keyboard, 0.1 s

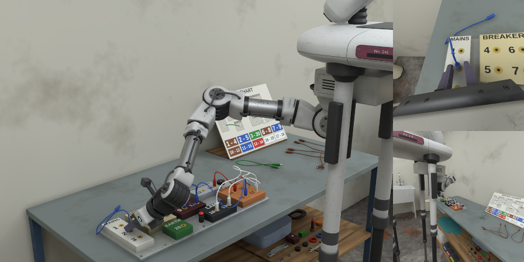R -212 715 1324, -64 65 41, 54 1 84, 26. Base. Camera 772, -1 30 95, 100 2 0

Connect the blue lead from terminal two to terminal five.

> d7 r7 s5
